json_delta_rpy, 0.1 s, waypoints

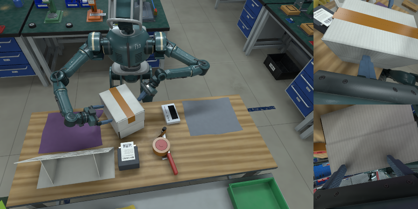R 479 -146 173, -44 81 -40, -88 -47 1, 110. L 376 60 175, 33 -64 -69, -89 -46 0, 0. Base. Camera 1192 48 1167, -61 10 -79, 9 99 5

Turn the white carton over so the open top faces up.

{"right": {"position": {"x": -4.9, "y": -5.9, "z": -12.6}, "rotation": {"roll": 1.7, "pitch": 0.9, "yaw": 0.0}}, "left": {"position": {"x": -5.1, "y": -5.1, "z": -13.6}, "rotation": {"roll": 0.2, "pitch": 0.2, "yaw": -0.4}}, "base": {"forward": -0.9, "left": 0.0, "turn_left": 0.0}}
